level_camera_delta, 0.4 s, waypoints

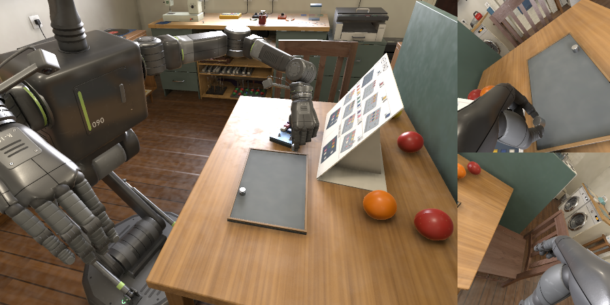R -209 272 228, 0 100 0, 87 0 -50, 96, tips 15 -12 123, 21 106 124, 4 106 125, -13 107 122, -28 104 102. L 191 488 685, 0 100 0, 1 0 100, 4, tips 15 -33 125, 15 -61 126, 7 -44 69, -10 -41 61, -21 -40 56. Camera 560, -2 60 80, 100 4 0

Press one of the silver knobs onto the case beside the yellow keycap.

R500499500500500500500 L509505594500500500496t501493498i501507498m500500500r500500500l501501500
